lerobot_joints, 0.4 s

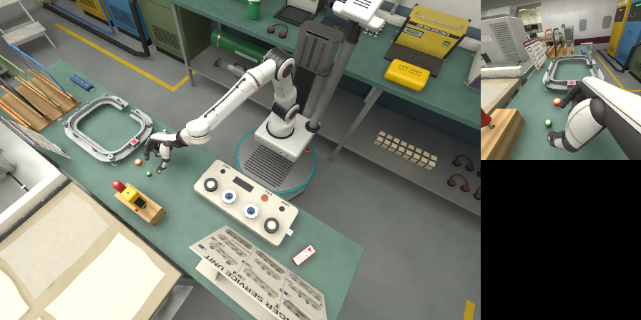R joints 14 14 94 -68 51 118, 729 -287 56, 64 -11 -76, -17 -99 0, 43, tips 21 22 177, 21 111 178, 9 62 105, -14 57 94, -31 55 84. Torso joints 272. Base. Camera 902 294 926, -41 -28 -87, -58 81 1
{"j1.pos": 13.8, "j2.pos": 14.1, "j3.pos": 94.3, "j4.pos": -67.9, "j5.pos": 50.7, "j6.pos": 118.2, "grip.pos": 32, "thumb_x.pos": 20.8, "thumb_y.pos": 21.9, "thumb_z.pos": 176.7, "index_x.pos": 21.0, "index_y.pos": 111.2, "index_z.pos": 178.0, "middle_x.pos": 9.0, "middle_y.pos": 61.8, "middle_z.pos": 105.4, "ring_x.pos": -13.9, "ring_y.pos": 56.9, "ring_z.pos": 93.7, "little_x.pos": -30.6, "little_y.pos": 55.3, "little_z.pos": 84.4, "t1.pos": 271.7, "forward.pos": 0.0, "left.pos": 0.0, "turn_left.pos": 0.0}

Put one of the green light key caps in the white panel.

{"j1.pos": 13.2, "j2.pos": 19.9, "j3.pos": 90.2, "j4.pos": -69.7, "j5.pos": 50.5, "j6.pos": 120.6, "grip.pos": 23, "thumb_x.pos": 21.9, "thumb_y.pos": 33.3, "thumb_z.pos": 176.2, "index_x.pos": 22.1, "index_y.pos": 100.8, "index_z.pos": 177.6, "middle_x.pos": 9.0, "middle_y.pos": 61.8, "middle_z.pos": 103.9, "ring_x.pos": -13.9, "ring_y.pos": 57.0, "ring_z.pos": 93.0, "little_x.pos": -30.4, "little_y.pos": 55.3, "little_z.pos": 84.0, "t1.pos": 271.7, "forward.pos": 0.0, "left.pos": 0.1, "turn_left.pos": 0.0}
